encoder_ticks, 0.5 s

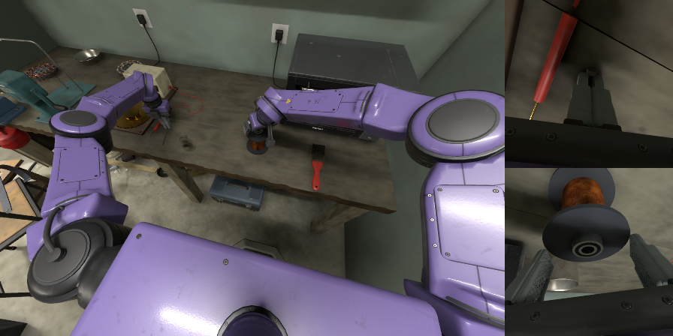R joints 114 -1 55 78 92 48 -150, 577 110 845, 39 27 -88, -57 82 0, 94. L joints 91 51 63 41 86 87 -22, 583 553 748, 0 0 -100, 28 -96 0, 5. Torso joints 638. Camera 115 17 1337, 49 12 -86, 25 -97 0
3350,2032,2679,2940,3090,2593,337,94,3081,2625,2762,2514,3021,3040,1795,5,638

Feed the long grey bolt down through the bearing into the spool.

3370,2107,2709,3009,3115,2580,496,94,3221,2763,2776,2744,2985,3041,1809,0,638
